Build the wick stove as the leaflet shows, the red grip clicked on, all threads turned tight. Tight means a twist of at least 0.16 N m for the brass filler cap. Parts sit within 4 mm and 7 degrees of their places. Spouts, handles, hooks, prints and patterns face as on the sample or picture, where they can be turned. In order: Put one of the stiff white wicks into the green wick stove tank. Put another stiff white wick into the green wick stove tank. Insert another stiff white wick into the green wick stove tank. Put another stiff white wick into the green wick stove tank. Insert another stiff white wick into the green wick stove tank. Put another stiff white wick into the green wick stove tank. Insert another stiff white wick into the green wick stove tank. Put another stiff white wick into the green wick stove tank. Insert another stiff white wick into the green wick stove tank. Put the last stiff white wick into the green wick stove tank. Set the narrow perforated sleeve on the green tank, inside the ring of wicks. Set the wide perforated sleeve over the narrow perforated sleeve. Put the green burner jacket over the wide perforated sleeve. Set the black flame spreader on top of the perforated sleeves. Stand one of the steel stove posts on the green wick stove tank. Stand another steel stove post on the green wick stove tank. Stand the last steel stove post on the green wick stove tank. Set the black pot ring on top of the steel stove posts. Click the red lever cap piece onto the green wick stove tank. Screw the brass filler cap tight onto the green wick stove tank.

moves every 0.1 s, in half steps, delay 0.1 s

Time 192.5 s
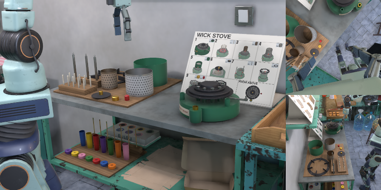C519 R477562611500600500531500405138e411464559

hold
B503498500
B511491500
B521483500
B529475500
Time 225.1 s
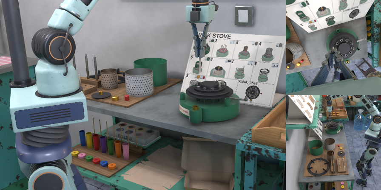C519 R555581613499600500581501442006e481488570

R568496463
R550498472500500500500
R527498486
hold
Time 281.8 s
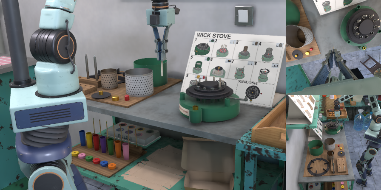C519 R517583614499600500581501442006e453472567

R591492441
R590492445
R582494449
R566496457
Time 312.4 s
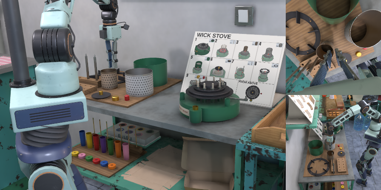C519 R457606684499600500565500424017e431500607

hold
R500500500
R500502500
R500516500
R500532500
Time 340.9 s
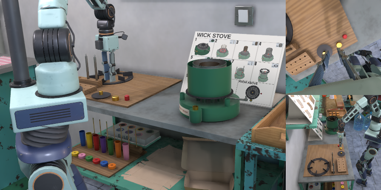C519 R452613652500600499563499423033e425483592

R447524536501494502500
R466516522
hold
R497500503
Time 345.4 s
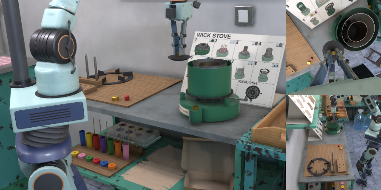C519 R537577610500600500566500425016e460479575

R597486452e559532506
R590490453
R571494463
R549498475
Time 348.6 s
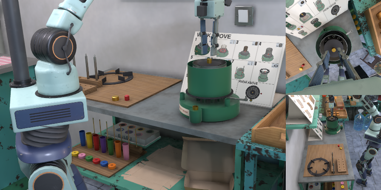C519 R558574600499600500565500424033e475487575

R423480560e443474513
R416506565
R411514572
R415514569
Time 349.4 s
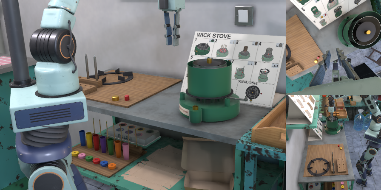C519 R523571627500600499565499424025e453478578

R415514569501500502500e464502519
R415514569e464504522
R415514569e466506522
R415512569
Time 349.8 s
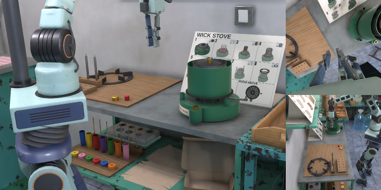C519 R502574644500600499565500424025e443478583

R412514569
R415514569
R416512568
R416514568
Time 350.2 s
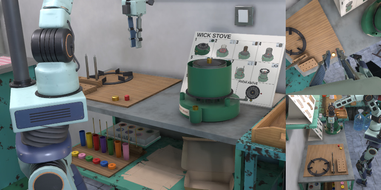C519 R485577657500600499565500424025e438480587

R413514571
R411514572
R413512571e465534539
R416512568
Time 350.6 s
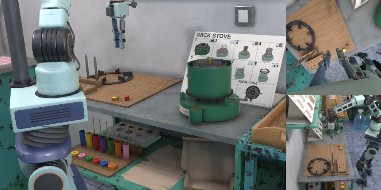C519 R464580674500600499565500424025e430488597

R415512569
R415514569
R418514567
R430512557
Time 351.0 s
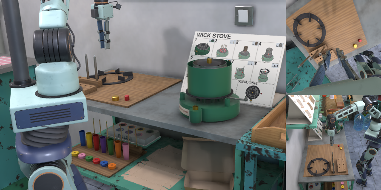C519 R445583689500600499565500424025e424498606

R447508543
R466504528
hold
R497500503
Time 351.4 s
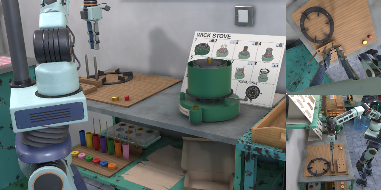C519 R435584697500600499565500424025e422504610

hold
hold
R500524500
R500548500
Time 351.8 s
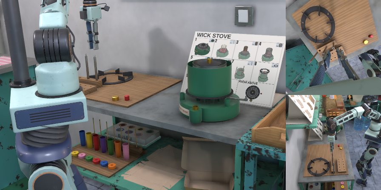C519 R435584697499600500565500424025e422504610

R500558500500498500500
R500552500
R502548499
R500538500
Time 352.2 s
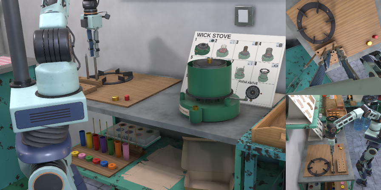C519 R435596697499600500565500424025e422507612

R500524500
hold
hold
R500500500500500500475
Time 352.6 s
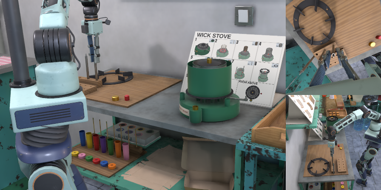C519 R435601697499600500565501424025e421508612

hold
hold
hold
hold
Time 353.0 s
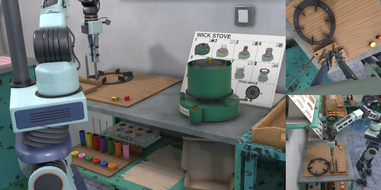C519 R435601697499600500565501424011e421508612

hold
R500494500
R500466500
R500434500
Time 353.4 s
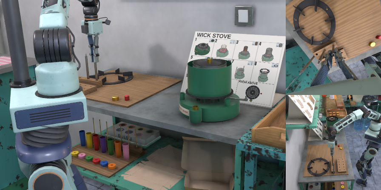C519 R435600697499600500565500424010e422507612

R502408499
R506398495e501476486
R530416473500496500500e505460475
R555446450500492500500
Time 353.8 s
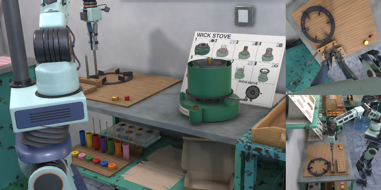C519 R436580696499600500566501425010e422500608

R577474433500488500500
R582490426498486501500
R583500425497486500500
R583500425499488498500
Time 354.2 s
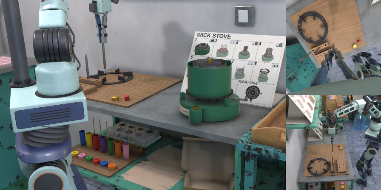C519 R450575684499600501572501430010e427490599

R582498423499488498500
R581498422499486498500
R581498422499486498500
R579498423500488500500
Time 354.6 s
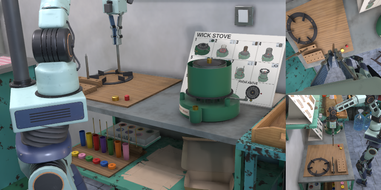C519 R470575665499600500579501439010e435479587

R579498420500488500500e522478464
R577500420500486500500
R573500418497486500500
R572498414497488500500
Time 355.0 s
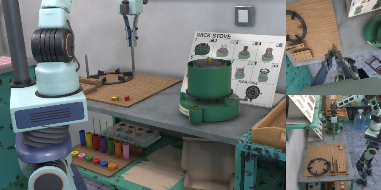C519 R487575648499600501585501447010e440475578

R569498411499488498500
R566498410499486498500
R564498407499486498500
R560500405500488500500
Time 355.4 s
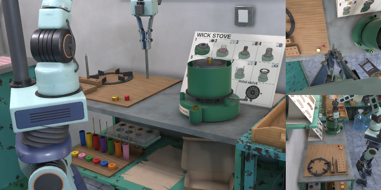C519 R503574629500600500590500456010e444471570

R554500405500488500500
R554498405500488500500
R554498402499488498500
R554498402499488498500e511496478
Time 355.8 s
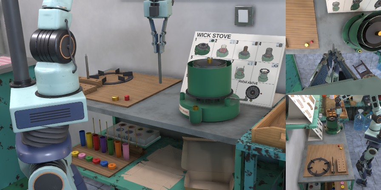C519 R513574611499600501593501463010e447469563

R557498402499486498500
R558498407497486500500
R565498409497488500500
R573498418500488500500
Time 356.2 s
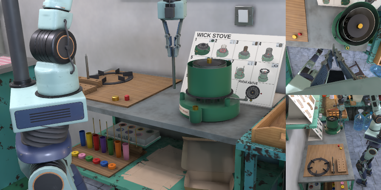C519 R528574587499600500596501474010e453469558

R587498432500486500500
R595498449499486498500
R605498471497488497500
R608498487499490496500
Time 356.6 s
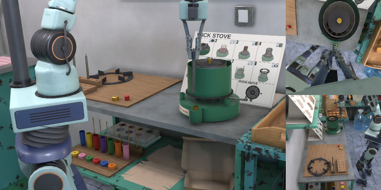C519 R547574574499600500599501483010e467476561

R592498503500492497500
R574498512500494497500
R562498516500496497500e549544517
R557498516e545542515
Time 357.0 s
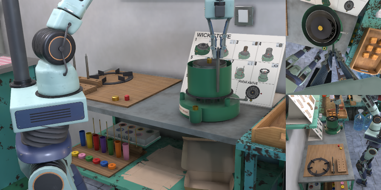C519 R566573575499600500599501489010e481486564

R536500509500498500500
R513500503
hold
hold
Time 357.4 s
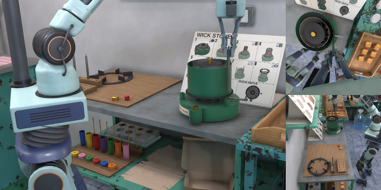C519 R572574576499600500599501490010e486490565

hold
R500516500
R500530500
R500534500500496500500
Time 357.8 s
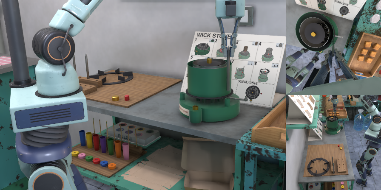C519 R572575576499600500599501490010e486490565

R500528500500490500500
R500522500500480500500
R500516500500472500500
R500510500500466500500
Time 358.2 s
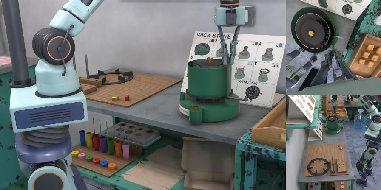C519 R572581576499600500600501501010e487491565

R500508500500464500500
R500512500500466500500
R500516500500470500500
R500520500500482500500
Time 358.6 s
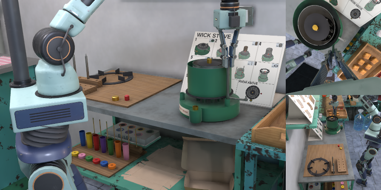C519 R572583576499600500597501524010e488491564

R500522500
R500520500
R500514500
hold
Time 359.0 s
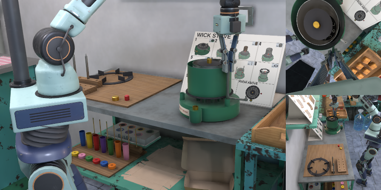C519 R572588576499600500595501531010e489492564

R500506500
R500506500
hold
R500506500500500500515
R500504500
R500502500
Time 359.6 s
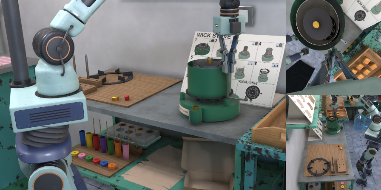C519 R572588576499600500595501531010e489492564

hold
R500492500
R500468500
R500436500
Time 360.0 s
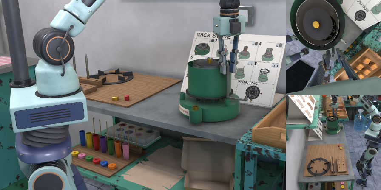C519 R572588576499600500595501531025e488492564

R499406498e483482495
R494398505e482482497
R469424528501500502500e468474502
R442458549504502502500
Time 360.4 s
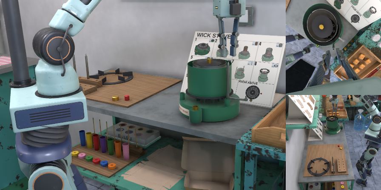C519 R572570577500600500595500531025e485488563

R425486566504504502500
R419504571504504502500
R417512572504504502500
R417512572504504502500
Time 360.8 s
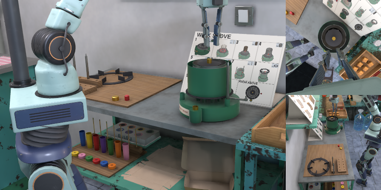C519 R554566592499600503596500529025e470478565

R417512572503504503500
R416514574503504503500
R417512575504504502500
R417510572504506502500e455486508
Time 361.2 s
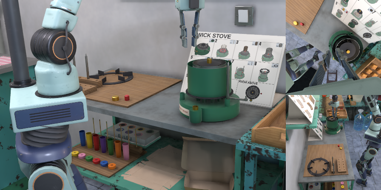C519 R536569607498600505597501526025e460474565

R416512574505506503500e458488508
R414512575505504503500e462490507
R417512572504504502500
R417512572504504502500
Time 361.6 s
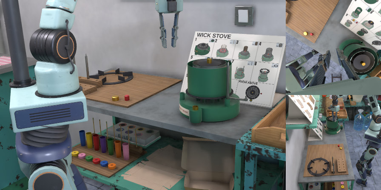C519 R520571621497600508597501522025e453472567

R415512576506504501500
R417512572506504501500
R416510574504504502500
R417512572504504502500
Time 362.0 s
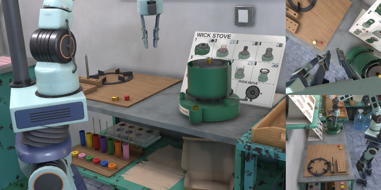C519 R501573637498599511598500519025e447471569

R415512576504504502500
R420512573506504501500
R417510572506504501500
R417510572506504501500e471512531
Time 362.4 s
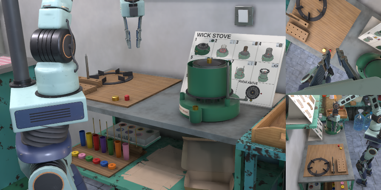C519 R481576655497599515599500516025e441473575

R418512574504504502500
R418512574504504502500
R418510574506504501500
R416510574506504501500
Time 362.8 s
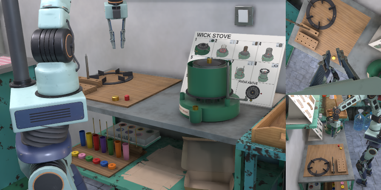C519 R462578671497598517599501512025e435477583

R414512575506504501500
R415512576506504501500
R418510574506504501500
R417510572506504501500e460536543
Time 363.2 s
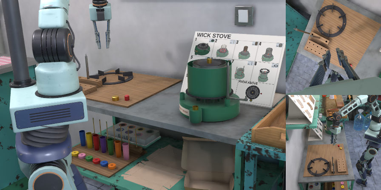C519 R446581685498598520600500510025e430481589

R423510567506504501500
R428510564
R442508552504502499500
R453506541504502499500
